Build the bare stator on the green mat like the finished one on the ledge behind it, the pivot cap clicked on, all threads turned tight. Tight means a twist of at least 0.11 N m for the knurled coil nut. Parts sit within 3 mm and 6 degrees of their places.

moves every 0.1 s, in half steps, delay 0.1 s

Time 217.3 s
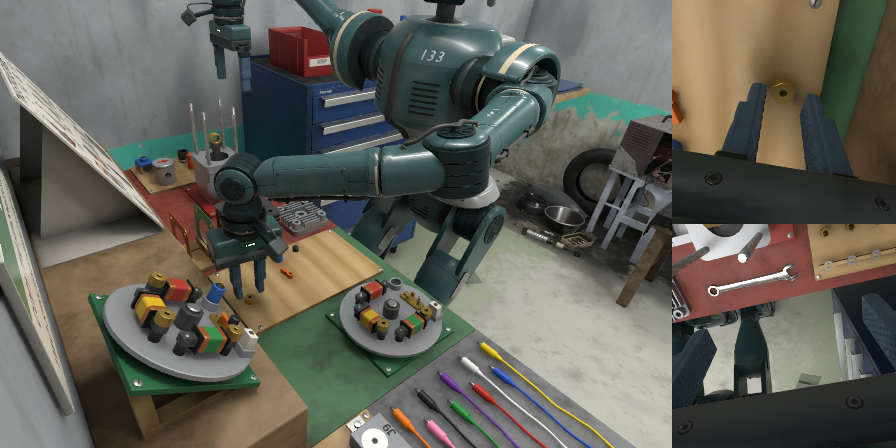C533 R446570509500600501438500578110e468512581 L473628393500600500414500450027e546557386

L500518500
L500514500
L500510500
hold
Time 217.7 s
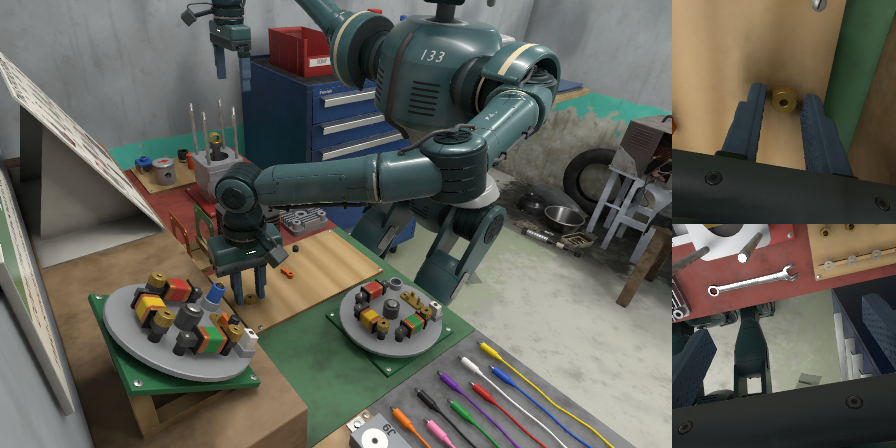C533 R446570509500600501438500578110e468512581 L473631393500600500414500450027e545559386

hold
hold
L500500500500500500473
hold
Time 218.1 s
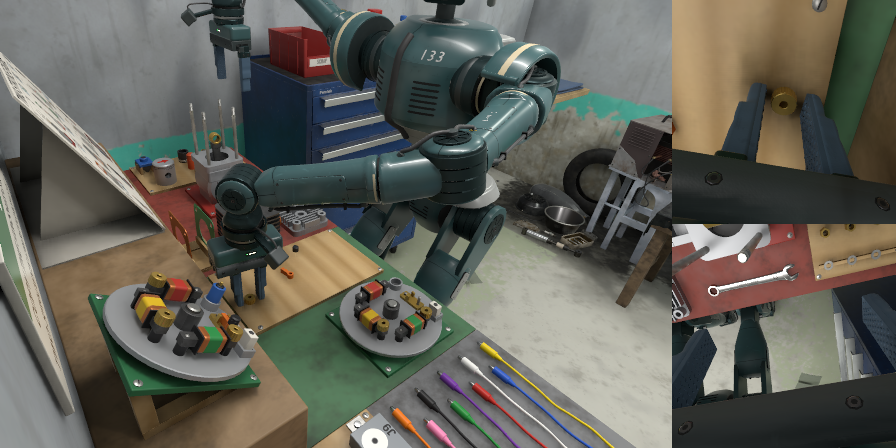C533 R446570509500600501438500578110e468512581 L473631393500600500414500450027e545559386

hold
hold
L500490500
L500472500500498500500
